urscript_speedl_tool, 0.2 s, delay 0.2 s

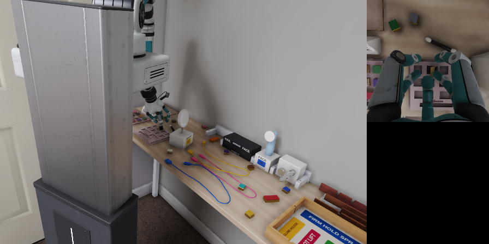R -76 574 1234, 30 92 27, -15 32 -93, 36, tips 0 -37 147, 35 -12 147, 10 19 146, 12 -17 93, -24 -8 146. Base. Camera 625, 4 42 91, 100 -9 0

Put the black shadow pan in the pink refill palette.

speedl(in_tool([0.000, 0.000, 0.000, 0.00, 0.00, 0.00]), a=5)
rq_move(194)
set_thumb([0.000, 0.000, 0.000])
set_index([0.000, 0.000, 0.000])
set_middle([0.013, 0.007, 0.003])
set_ring([0.000, 0.000, 0.000])
set_little([0.000, 0.000, 0.000])
set_base([0.000, 0.000, 0.00])
